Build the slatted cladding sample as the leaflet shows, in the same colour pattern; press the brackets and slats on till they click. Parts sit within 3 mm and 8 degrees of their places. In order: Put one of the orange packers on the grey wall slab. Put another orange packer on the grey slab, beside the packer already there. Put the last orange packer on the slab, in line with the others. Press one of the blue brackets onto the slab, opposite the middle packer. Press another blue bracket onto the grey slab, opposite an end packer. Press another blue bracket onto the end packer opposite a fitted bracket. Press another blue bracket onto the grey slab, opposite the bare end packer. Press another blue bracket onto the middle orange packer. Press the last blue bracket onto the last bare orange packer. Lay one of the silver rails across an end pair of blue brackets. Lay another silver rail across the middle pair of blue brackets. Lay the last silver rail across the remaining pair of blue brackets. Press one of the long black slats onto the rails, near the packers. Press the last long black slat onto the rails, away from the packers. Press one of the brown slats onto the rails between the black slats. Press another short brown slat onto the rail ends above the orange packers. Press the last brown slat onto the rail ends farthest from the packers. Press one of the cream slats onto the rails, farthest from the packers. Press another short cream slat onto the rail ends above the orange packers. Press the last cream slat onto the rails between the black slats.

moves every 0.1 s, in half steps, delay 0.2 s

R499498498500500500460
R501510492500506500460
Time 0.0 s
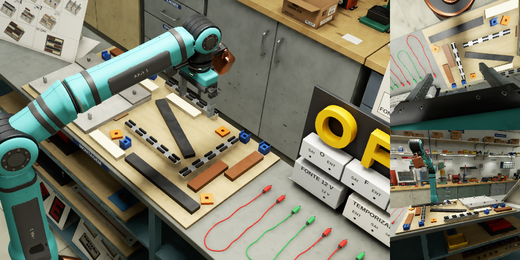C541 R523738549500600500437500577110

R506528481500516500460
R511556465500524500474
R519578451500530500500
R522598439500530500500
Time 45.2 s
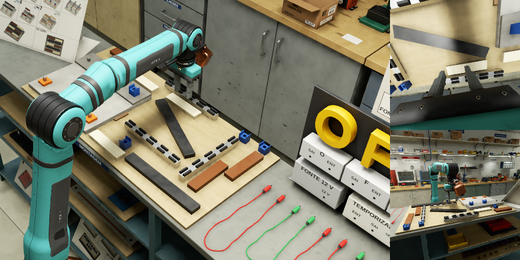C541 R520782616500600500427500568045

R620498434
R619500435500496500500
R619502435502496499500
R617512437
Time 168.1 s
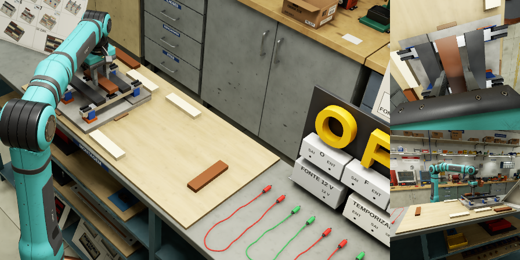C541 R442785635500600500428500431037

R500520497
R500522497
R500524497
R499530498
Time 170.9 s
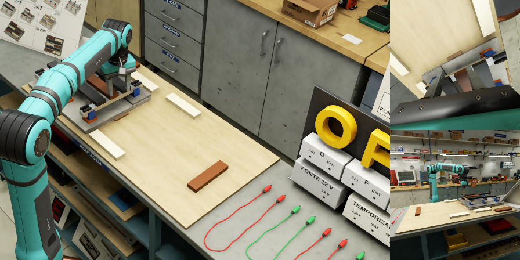C541 R464783614499600501410500457052

R600498400499540498500
R601498401499540498500
R600498402499542498500
R600500402499542498500
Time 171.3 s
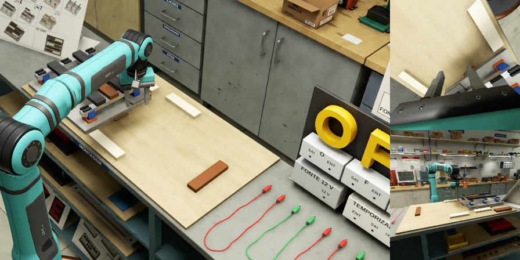C541 R480782598499600501402499479052

R601498401499540498500
R601498401499540498500
R601498401499540498500
R600498402499540498500
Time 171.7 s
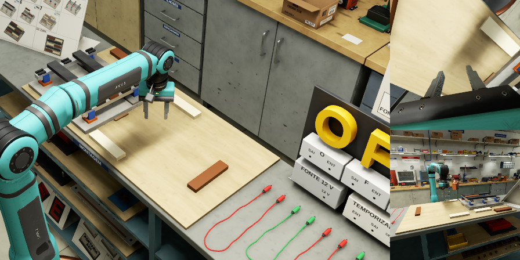C541 R497783582499600501400499503052

R600498402499540498500
R600500402499540498500
R601500401499542498500
R600506402498542497500
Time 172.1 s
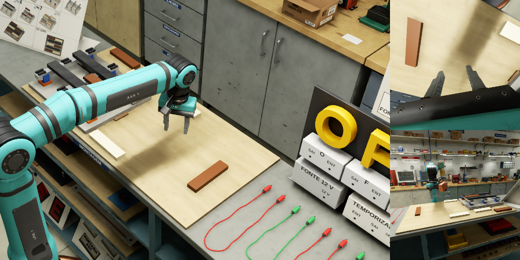C541 R514782567499600501403499526052

R598514404498542497500
R586534415497540500500
R569554432497540500500
R547566453499540498500
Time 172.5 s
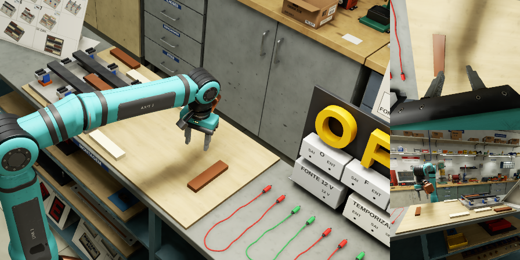C541 R530785551500600501413499549052

R525564474499540498500
R511550487499534498500
hold
hold
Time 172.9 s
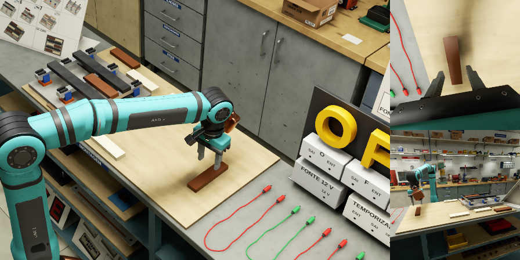C541 R536795545499600501426499567052

R499500498
hold
hold
R497514500
R496530501
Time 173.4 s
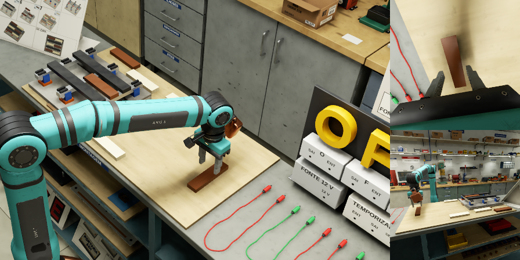C541 R537797545500600500428500570052

R496544501
R497548500
R499544498
R499536498
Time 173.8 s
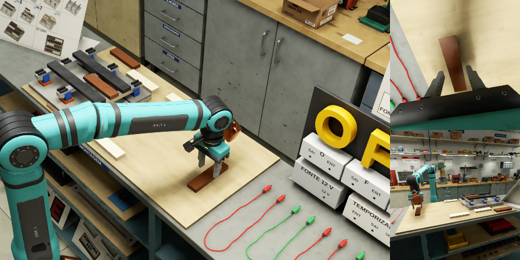C541 R536803545500600500428500570052

R497522500
hold
hold
R499498498500500500460
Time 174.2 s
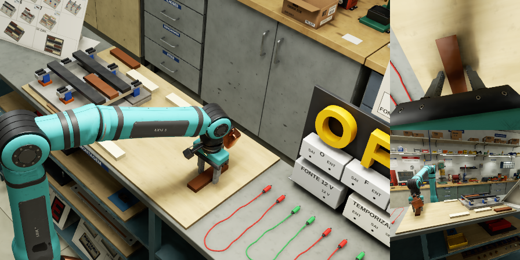C541 R536808545500600500428500570052

R499498498500500500460
R499498498500500500460
R498496501500500500490
R498494501500498500490
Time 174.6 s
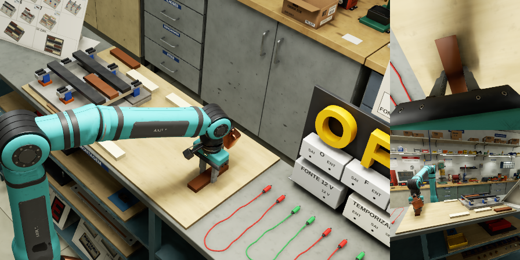C541 R536808545500600500428500570037

R497476502500496500490
R494454502500490500500
R488424507502482499500
R477404512500476500500
R458394528500472500500
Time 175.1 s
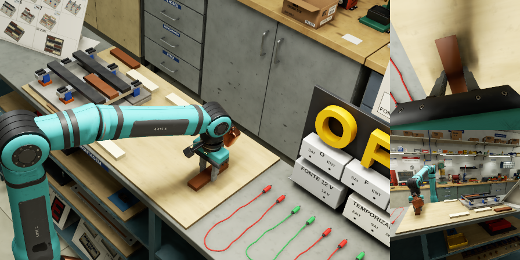C541 R536804545500600500426500567037

R441396541500470500500
R420412556500470500500
R404432565500470500500
R393456574500470500500
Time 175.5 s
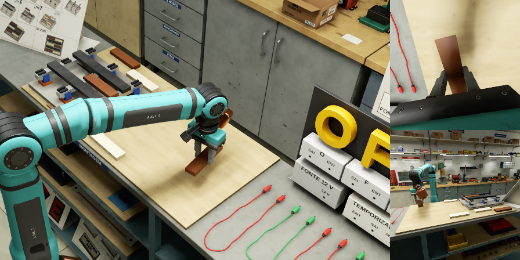C541 R529787550500600500416500555037

R387472576501470502500
R385486577501470502500
R385494579501470502500
R385498579501470502500
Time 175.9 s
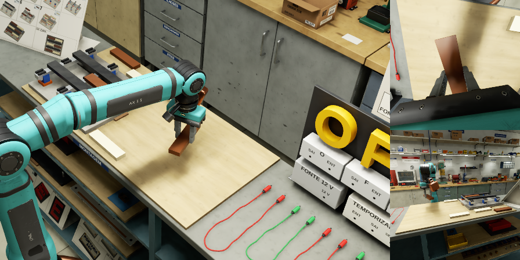C541 R512780562501600499408501539037

R383500581501470502500
R384500578501470502500
R382500579501470502500
R385500579501470502500
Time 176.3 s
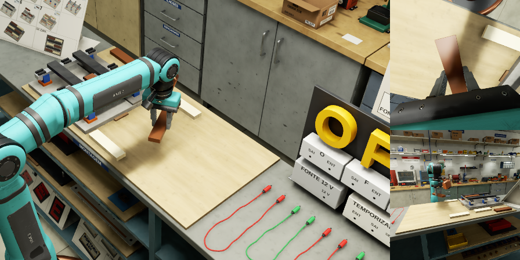C541 R493780575501600499402501522037

R385500579501470502500
R385500579501470502500
R384500578501470502500
R385500579501470502500
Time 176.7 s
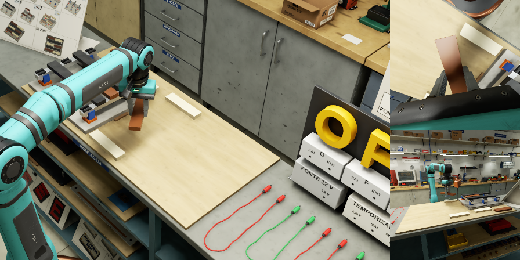C541 R474780589501600499400501505037

R385500579501470502500
R383500581501470502500
R383500581501470502500
R385500579500470503500
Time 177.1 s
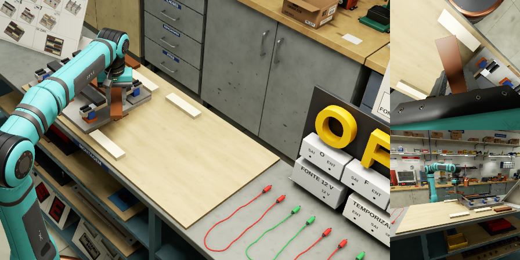C541 R455780602501600500401501487037

R385498579500470503500
R385500579500470503500
R384500578501470502500
R385500579501470502500
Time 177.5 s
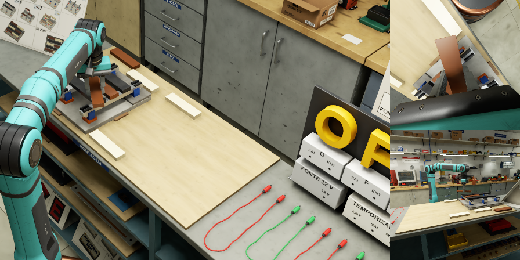C541 R436780615501600499405501470037

R385500579501470502500
R385502579501470502500
R386506578501470502500
R394510572501470502500
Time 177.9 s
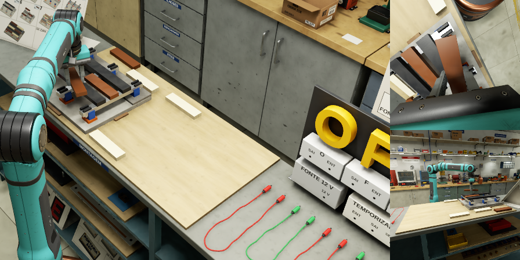C541 R417780629501600500411501454037

R407516563501470502500
R428522548501470502500
R449524532501472502500
R471518518501480502500
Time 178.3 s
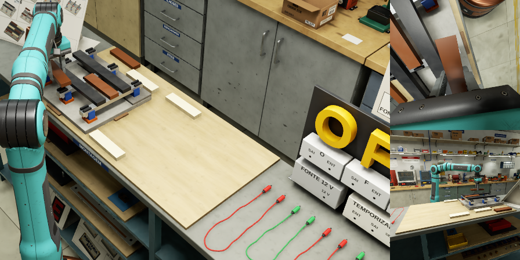C541 R400782641501600500421500439037

hold
R496502501
hold
hold
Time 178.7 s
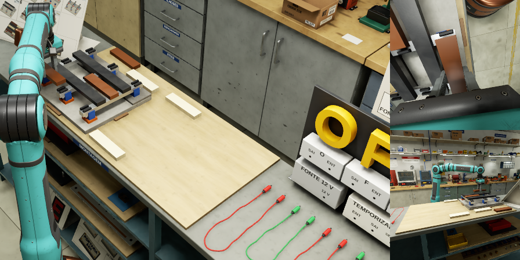C541 R395785644500600500428500431037

R500508497
R500516497
R500522497
R500520497
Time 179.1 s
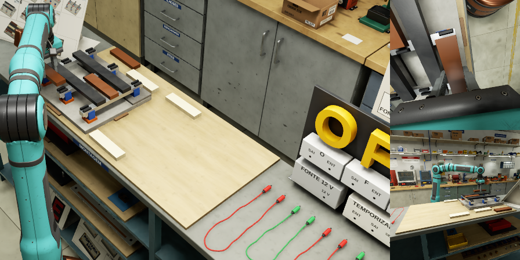C541 R395786644500600500428500431037

R500522497500500500500
R499524496
R499530496
R499530498
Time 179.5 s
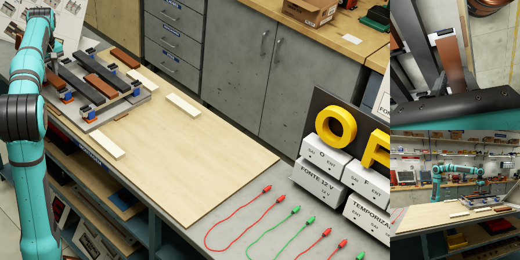C541 R395790644500600500428500431037

R499528498
R500524497
R500510497
R500494497
R500490497
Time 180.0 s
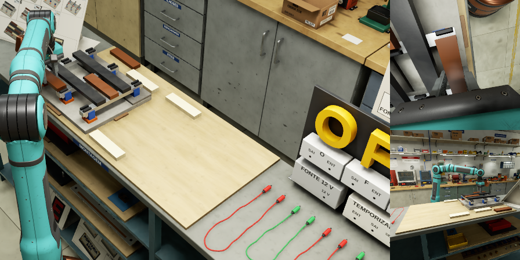C541 R395791644500600500428500431037

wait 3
R500490497500500500510
R500490497500500500509
hold
hold
R499486498
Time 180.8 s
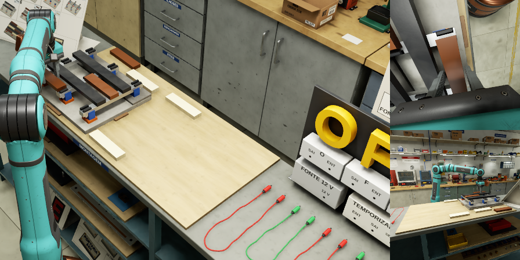C541 R395790644500600500428500431046

R500464497
R513446511
R536442533
R562454561
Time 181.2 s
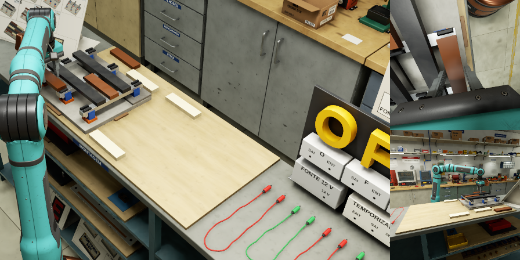C541 R395787644500600500428500431046

R583470583
R596482593500502500506
R602490599
R603494600
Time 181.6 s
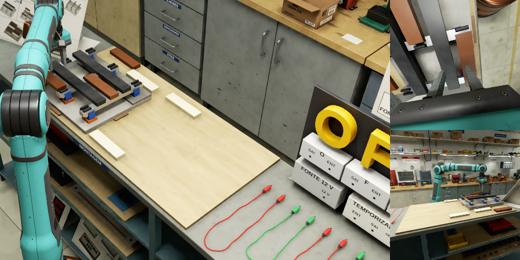C541 R405780654499600500428499431046

R603496600
R603496600
R603498600
R602500599
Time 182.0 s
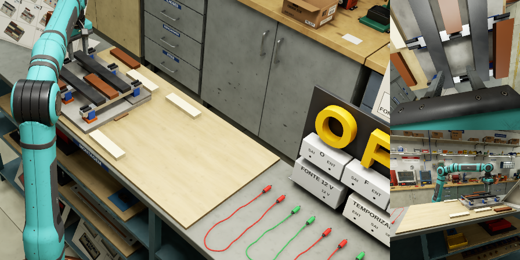C541 R422780672499600500428499431052

R602506599500502497500
R601516597
R598528597
R590546585
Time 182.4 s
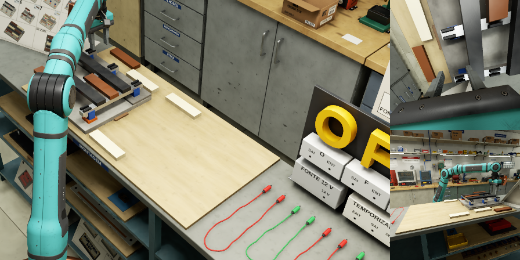C541 R439780689500600500427499432052

R574564570
R553572548502502499500
R528568529
R514548512
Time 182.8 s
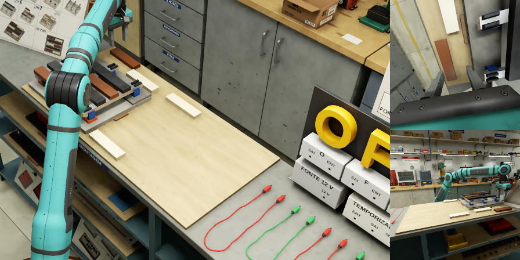C541 R454789703500600499427499432052

R504526502
hold
hold
hold
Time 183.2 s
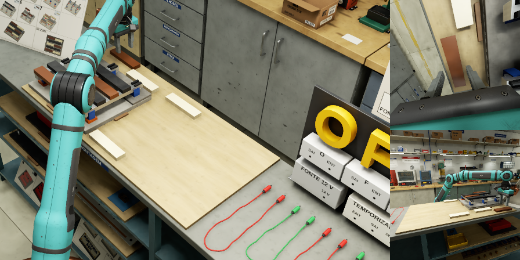C541 R456797706500600500426500432052

hold
hold
R500496497
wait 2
R500510497
R500526497501498502500
R500542497
R499548496
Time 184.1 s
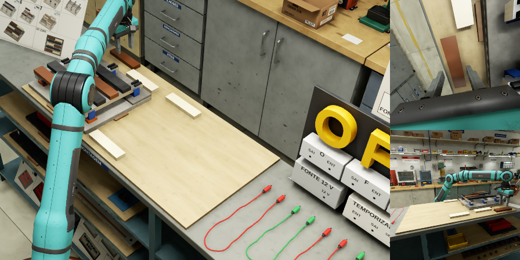C541 R456798706500600500426500432052

R499544496500500500500
R499534496
R500520497
hold
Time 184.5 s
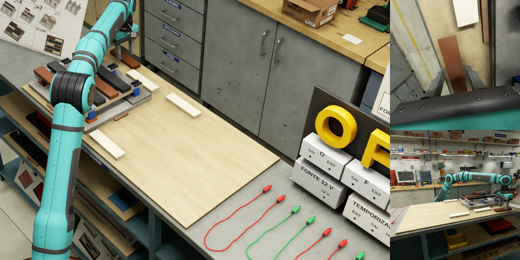C541 R456806706500600500427500432052

hold
R499496498500500500460
R499496498500500500460
R499496498500500500460
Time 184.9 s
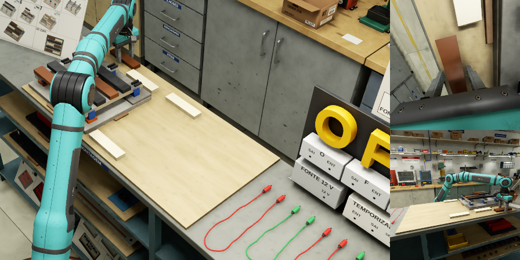C541 R456808706500600500427500432052

R500496497500500500490
R499492496500500500490
R499476496500500500490
R498454494
